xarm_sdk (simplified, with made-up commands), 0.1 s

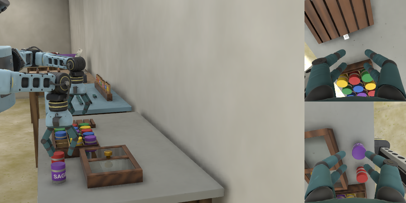R 341 -270 106, 0 0 -100, -100 -3 0, 43, tips 19 -29 131, 19 30 131, -19 29 131, -19 -29 131. L 338 329 106, 0 0 -100, 99 -14 0, 43, tips 19 29 131, 19 -30 131, -19 -29 131, -19 29 131. Base. Camera 539 -1517 502, 8 98 -19, 100 -8 -1
right.set_servo_cartesian([341.3, -269.8, 105.9, -179.8, -0.2, -88.0])
right.set_gripper_position(326)
right.move_thumb(19.0, -29.3, 131.4)
right.move_index(18.6, 29.7, 131.3)
right.move_middle(-18.6, 29.0, 131.3)
right.move_ring(-18.6, -29.2, 130.6)
left.set_servo_cartesian([337.9, 329.3, 105.9, 179.9, 0.0, 81.9])
left.set_gripper_position(324)
left.move_thumb(19.1, 29.2, 131.1)
left.move_index(18.6, -29.5, 130.6)
left.move_middle(-18.6, -29.1, 131.4)
left.move_ring(-18.6, 29.1, 131.4)
base.move(0.0, 0.0, 0.0)

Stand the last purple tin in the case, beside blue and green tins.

right.set_servo_cartesian([342.0, -270.2, 105.5, -179.9, -0.2, -88.0])
right.move_thumb(19.0, -29.3, 131.5)
right.move_index(18.6, 29.6, 131.3)
right.move_middle(-18.6, 28.9, 131.4)
right.move_ring(-18.6, -29.4, 130.6)
left.set_servo_cartesian([338.5, 328.9, 105.8, 179.9, 0.0, 81.9])
left.set_gripper_position(325)
left.move_thumb(19.0, 29.2, 131.1)
left.move_index(18.6, -29.8, 130.6)
left.move_middle(-18.6, -29.0, 131.4)
left.move_ring(-18.6, 28.8, 131.3)
base.move(-5.3, 3.5, -1.3)
